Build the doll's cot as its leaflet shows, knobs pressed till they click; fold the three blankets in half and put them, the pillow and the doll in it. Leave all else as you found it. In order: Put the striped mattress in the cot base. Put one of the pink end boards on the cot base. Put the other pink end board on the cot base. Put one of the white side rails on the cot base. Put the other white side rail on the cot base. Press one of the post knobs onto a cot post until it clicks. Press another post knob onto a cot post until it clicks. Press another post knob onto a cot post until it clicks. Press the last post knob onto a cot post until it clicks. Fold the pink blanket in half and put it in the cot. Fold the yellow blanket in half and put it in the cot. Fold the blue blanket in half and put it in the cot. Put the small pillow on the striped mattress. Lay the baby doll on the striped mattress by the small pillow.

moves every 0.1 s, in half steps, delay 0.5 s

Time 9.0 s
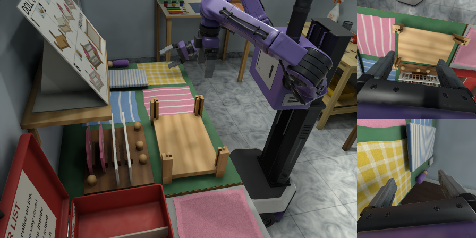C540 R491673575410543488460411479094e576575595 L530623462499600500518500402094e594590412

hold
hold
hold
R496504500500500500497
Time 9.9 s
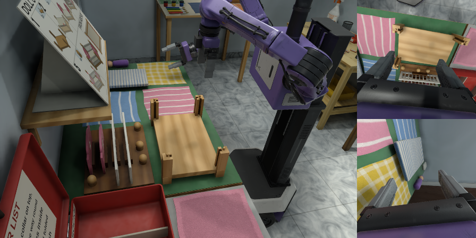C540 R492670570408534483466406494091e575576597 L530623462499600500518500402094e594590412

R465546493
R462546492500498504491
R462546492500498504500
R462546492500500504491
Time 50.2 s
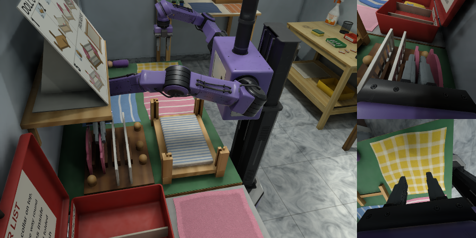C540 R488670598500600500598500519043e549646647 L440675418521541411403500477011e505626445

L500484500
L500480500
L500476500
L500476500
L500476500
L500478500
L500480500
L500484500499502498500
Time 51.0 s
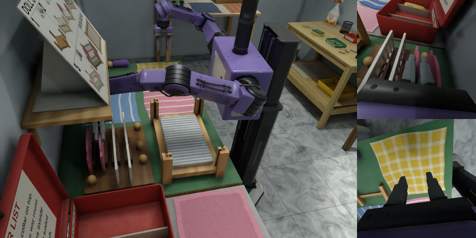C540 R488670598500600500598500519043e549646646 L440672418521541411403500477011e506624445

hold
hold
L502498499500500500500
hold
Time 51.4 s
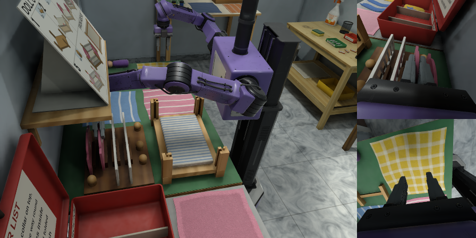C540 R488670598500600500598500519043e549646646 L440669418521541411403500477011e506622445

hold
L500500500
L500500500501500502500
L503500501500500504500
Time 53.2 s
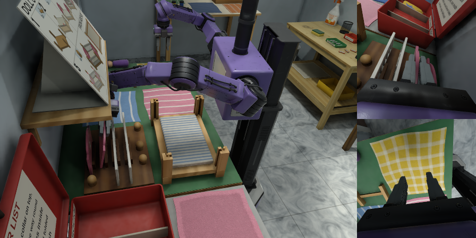C540 R488670598500600500598500519043e549646646 L445667419510540409407472478011e511614438

L524490505496500521500
L526484506496500517500
L531476506497500514500
L534472508498498510500
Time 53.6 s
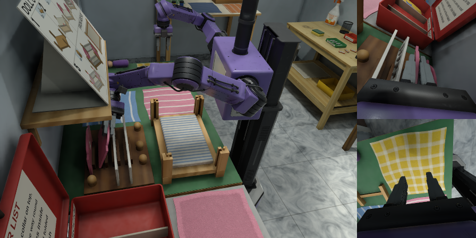C540 R488670598500600500598500519043e549646646 L448668420504537407413456479011e513612435

L536466509497498508500
L536464509497498508500
L536464509
L536464509
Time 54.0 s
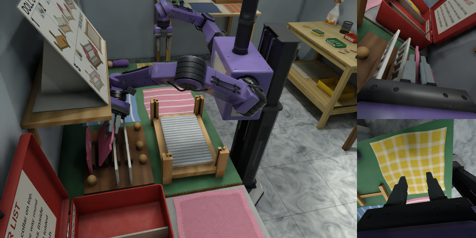C540 R488670598500600500598500519043e549646646 L452666421499535406418446480011e516609432

L538466508
L539466510501500497500
L539466510501500493500
L539466510502500490500
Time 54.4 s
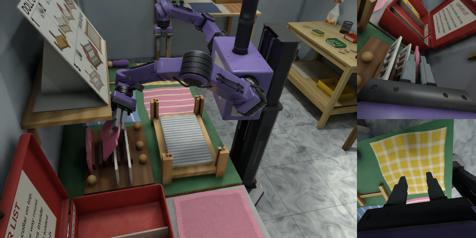C540 R488670598500600500598500519043e549646646 L457661422498534406421441481011e521603431

L539466510503500486500
L539468510504500483500
L539468510505498481500
L541468509505498481500
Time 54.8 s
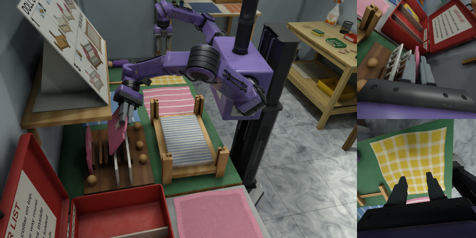C540 R488670598500600500598500519043e549646646 L464654424498534406421442481011e526598430

L539468510505500481500
L537468510504502479500
L534472508504504479500
L528474505503506477500
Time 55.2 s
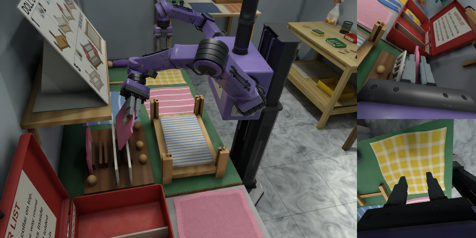C540 R488670598500600500598500519043e549646646 L470649425501535406417448480011e531593431

L521480504503508477500
L517484504503510477500
L510488502504514479500
L506492500502516480500
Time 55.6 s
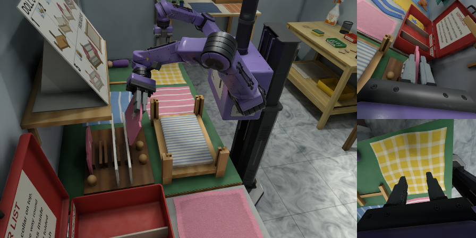C540 R488670598500600500598500519043e549646646 L477644427505538407410461479011e536589432

L504492498502518480500
L504494498501518478500
L502494499501518478500
L502494499502518480500
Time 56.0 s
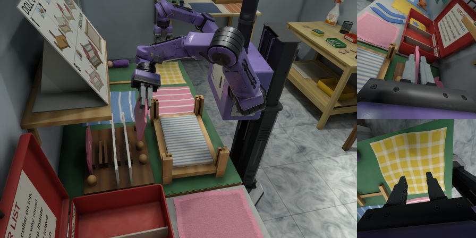C540 R488670598500600500598500519043e549646646 L480641427505539408405473484011e540587432

L502494499503518481500
L502496499503516481500
L502496499502514484500
L502496499502510488500
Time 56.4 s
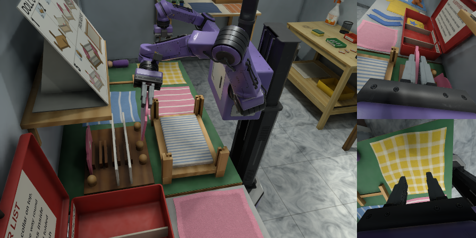C540 R488670598500600500598500519043e549646646 L481640427501539408402484492011e543586431

L502498499501506493500
hold
hold
hold
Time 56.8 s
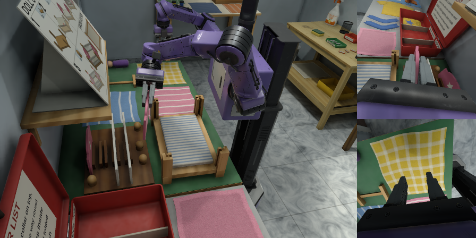C540 R488670598500600500598500519043e549646646 L481639427496541409400496502011e545585429

B497500500
B488500500
L503498501 B476500500
B464500500
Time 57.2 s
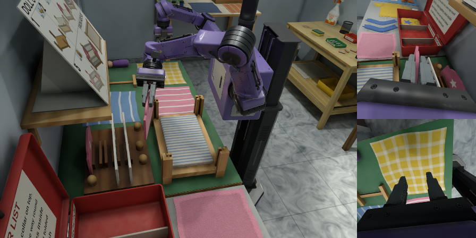C540 R488670598500600500598500519043e549646646 L481639427495541409400500506011e546585429

B454500500
B445500500
B439500501
B436500501
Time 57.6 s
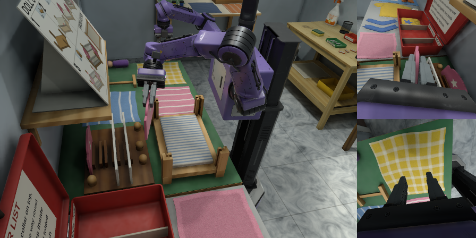C540 R492670598501600500598499519043e554646647 L485639427495542409400500506011e551585429

B436500501
B438500500
B442500500
B449500500
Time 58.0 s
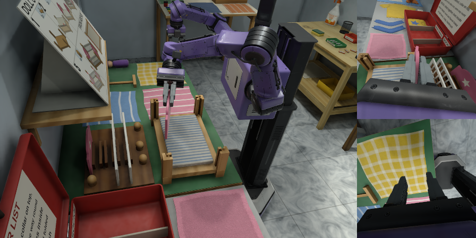C540 R512670601500600500598500519043e576646649 L505639429495541409400500506011e573585432

B458500501
B469500500
B482500500
hold
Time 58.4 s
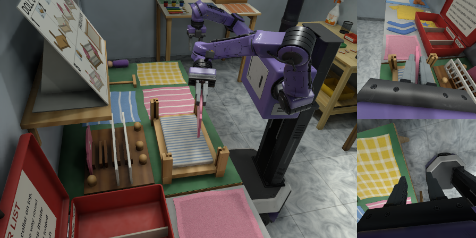C540 R539670603500600500598500519043e603646652 L533639432495541409400500506011e600585435

hold
hold
hold
hold
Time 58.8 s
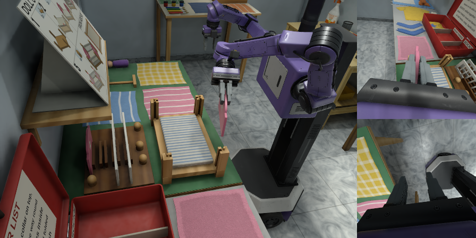C540 R556669605500600500598500519043e617646654 L550638434495541409400499506011e614585436

L497498497500504500500
L489500494500508500500
L482500488500514500500
L479500485500520500500
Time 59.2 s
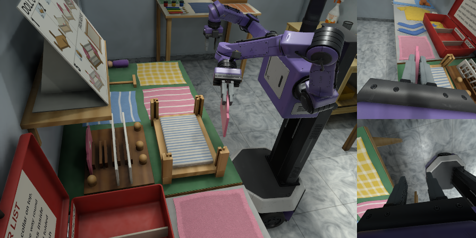C540 R555670605500600500598500519043e616646654 L549639434495541409400500505011e614585436

L471500482500526500500
L463498479500530500500
L459500476500532500500
L459500476500534500500
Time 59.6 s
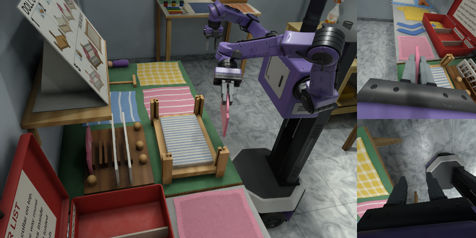C540 R555670605500600500598500519043e616646654 L548639433493541409400500508011e614585435

L459498476498534501500
L460498478498536501500
L459498476501536502500
L460500478501536502500
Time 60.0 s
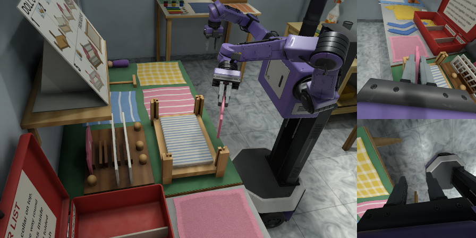C540 R556670605500600500598500519043e616646654 L543639430479541411403500523011e616588428

L460498478500534500500
L460498478500534500500
L462498477500534500500e523550440
L466500475500536500500e524564433
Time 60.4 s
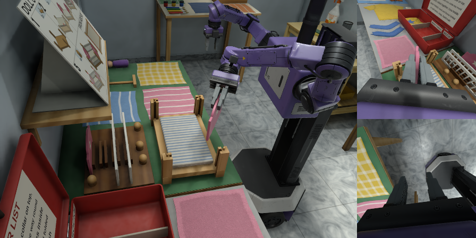C540 R556670605500600500598500519043e616646654 L536639426462541417409500541011e619592420

L469500474499536503500e526576428
L473500472499536503500e529586429
L477500471498534501500e532594432
L480500469500534500500e535600439
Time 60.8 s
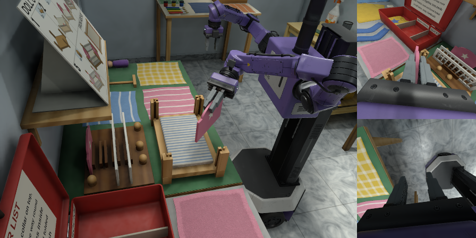C540 R556670605500600500598500519043e616646654 L529639422445541428421500561011e623598410

L483500466500534500500e538602447
L485500465501534502500e540600455
L485500465501534502500
L486500467499534503500
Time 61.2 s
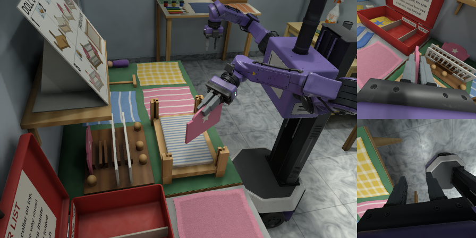C540 R556670605500600500598500519043e616646654 L524639418431541441435499576011e627611398

L486500467498534501500
L487502469500534500500
L488502471500532500500
L489504474500528500500
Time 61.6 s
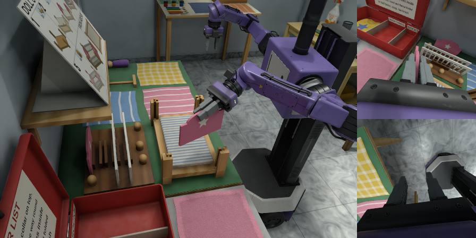C540 R556670605500600500598500519043e616646654 L521639413422541453449499586011e633628390

L492508477500522500500
L495510483500516500500
L497512488500510500500
L499514492
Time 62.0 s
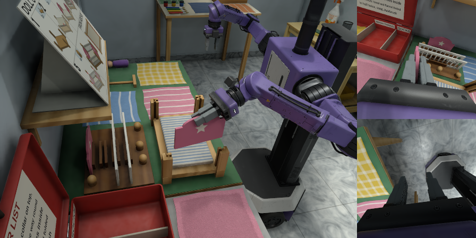C540 R556670605500600500598500519043e616646654 L519639408414541470466500594011e639638388

L500512496
L501510497
hold
hold
